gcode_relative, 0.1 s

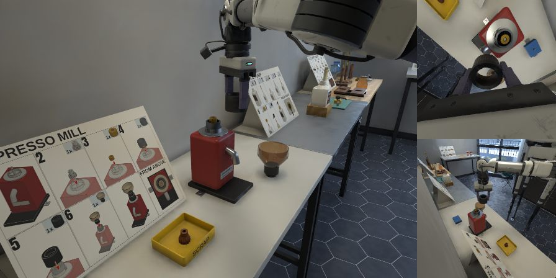R 778 -111 281, -1 0 -100, 79 -61 -1, 60. Camera 524 583 471, 41 -83 -38, -90 -44 -1

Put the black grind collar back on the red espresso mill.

G91 G1 X18.0 Y0.7 Z-4.8 A-0.2 B0.0 C3.3 S49.6
